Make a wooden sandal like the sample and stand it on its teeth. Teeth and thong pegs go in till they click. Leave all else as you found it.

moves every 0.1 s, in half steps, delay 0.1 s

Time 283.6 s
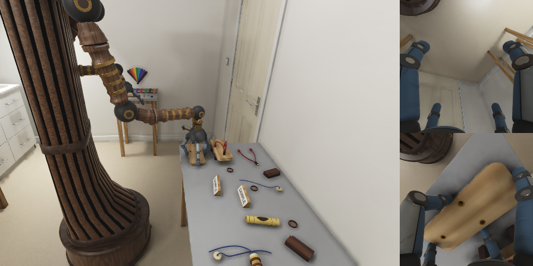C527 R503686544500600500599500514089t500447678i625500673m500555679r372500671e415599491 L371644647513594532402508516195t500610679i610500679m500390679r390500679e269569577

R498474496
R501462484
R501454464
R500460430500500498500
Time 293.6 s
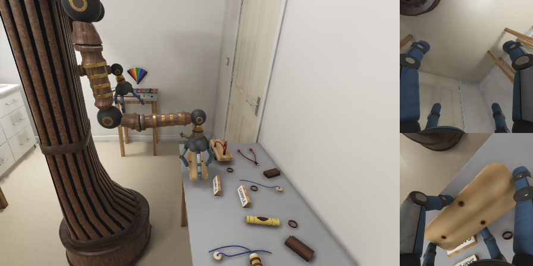C527 R505674489502600501599498513089t500448679i627500672m501556679r373500671e400602477 L371644647513594532402508516195t500610679i610500679m500390679r390500679e269569578

R503498377
R503498377
R501498377
R501498377
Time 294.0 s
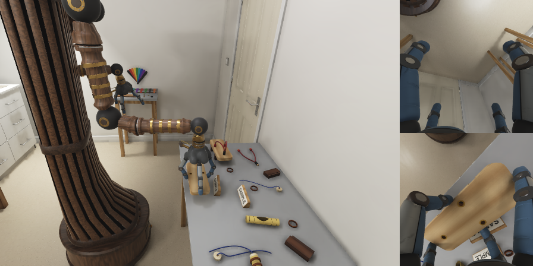C527 R506673462502600501599498513089t500448679i627500672m501556679r373500671e402602475 L371644647513594532402508516195t500610679i610500679m500390679r390500679e269569578

R502502385496500500500
R503504397
R502510413498500500500
R503514425
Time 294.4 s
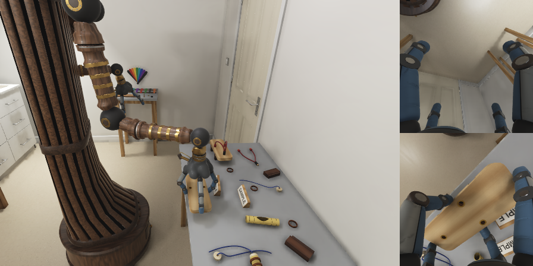C527 R506674438502600501599498514089t500448679i627500672m501556679r373500671e409601473 L371644647513594532402508516195t500610679i610500679m500390679r390500679e269569578

R502518434498500502500
R499518440
R492516451
R483516465i496500502m498475493r508500504
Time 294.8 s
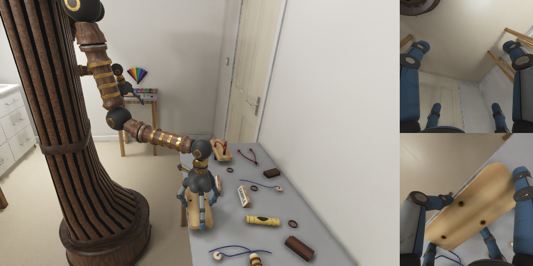C527 R507679423500600501599500514089t500448679i627500672m501556679r373500671e415600470 L371644647513594532402508516195t500610679i610500679m500390679r390500679e269569578

R474516480
R471516493
R476510498i495500503
R482506500
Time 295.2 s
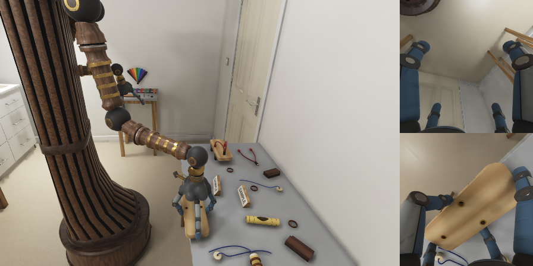C527 R501683419500600500599500514089t500448679i626500672m500556679r373500671e411601470 L371644647513594532402508516195t500610679i610500679m500390679r390500679e269569578

hold
hold
hold
R498498500
